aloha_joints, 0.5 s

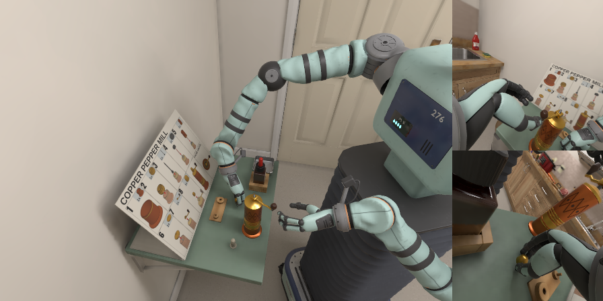R joints 77 33 -128 58 -11 49 47, 469 -165 864, 0 0 -100, -17 98 0, 16, tips 13 24 105, 20 53 105, 6 52 105. L joints 2 20 -37 136 7 -72 122, 383 47 1079, 45 -76 -47, -86 -50 0, 32, tips 13 -17 105, 20 -62 106, 5 -62 105. Torso joints 389. Base. Camera 595 397 1686, -12 -70 -70, -98 20 -3
[0.030, 0.350, -0.645, 2.367, 0.127, -1.265, 2.123, 0.40, 0.013, -0.017, 0.105, 0.020, -0.062, 0.106, 0.005, -0.062, 0.105, 1.344, 0.582, -2.238, 1.012, -0.196, 0.860, 0.816, 0.20, 0.013, 0.024, 0.105, 0.020, 0.053, 0.105, 0.006, 0.052, 0.105, 0.389, 0.000, 0.000, 0.000]

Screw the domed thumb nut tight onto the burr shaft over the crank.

[0.030, 0.350, -0.645, 2.367, 0.127, -1.265, 2.123, 0.40, 0.013, -0.017, 0.105, 0.020, -0.062, 0.106, 0.005, -0.062, 0.105, 1.344, 0.582, -2.238, 1.012, -0.196, 0.860, 0.816, 0.00, 0.013, 0.033, 0.103, 0.019, 0.050, 0.105, 0.006, 0.047, 0.104, 0.389, 0.000, 0.000, 0.000]
